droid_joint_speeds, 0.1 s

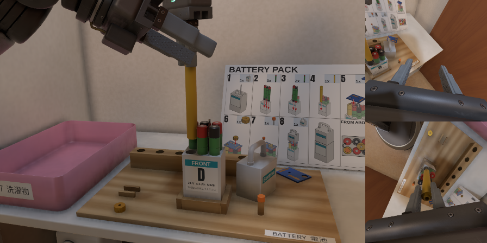R joints 106 32 -120 124 -65 -1 -123, 434 -227 1121, 0 0 -100, 85 52 0, 21. L joints 26 -7 -79 120 -20 -72 58, 251 -248 1149, 28 -82 -50, -87 -44 22, 60. Torso joints 945. Camera -197 -267 1178, 96 8 -27, 7 -100 -4

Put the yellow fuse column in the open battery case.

[-0.20, -0.08, -0.04, -0.06, 0.06, -0.19, 0.01, 1.00, 0.00, 0.01, 0.00, 0.01, 0.00, -0.01, 0.00, 0.45, -0.001]
